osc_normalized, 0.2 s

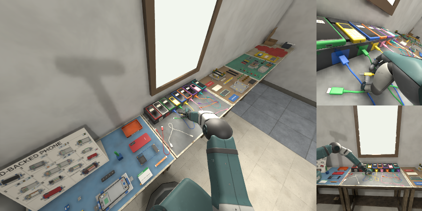R 524 546 0, -12 31 -94, 91 41 1, 11, tips 18 28 107, 17 66 108, 6 44 74. Base. Head 52 50. Camera -13 234 825, 40 51 -77, 79 -62 0

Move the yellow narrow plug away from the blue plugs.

[-0.003, -0.001, -0.026, 0.000, 0.000, 0.000, 0.76, 0.000, 0.000, 0.000, 0.000, 0.000, 0.000, 0.000, 0.000, 0.000, 0.000, 0.000, 0.000, 0.000, 0.000]
